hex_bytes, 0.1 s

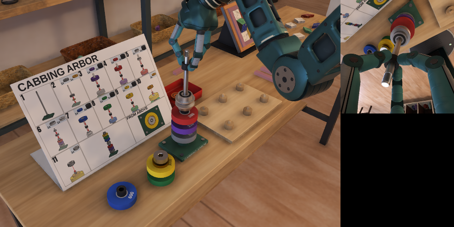R 52 413 747, -15 98 -12, 93 10 -36, 16, tips 0 -19 152, 8 4 147, -18 10 152. Base. Camera 694, 0 61 79, 100 0 0

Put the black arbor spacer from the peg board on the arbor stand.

82A81889685175B80AFD7800800800800800800800800800800800800
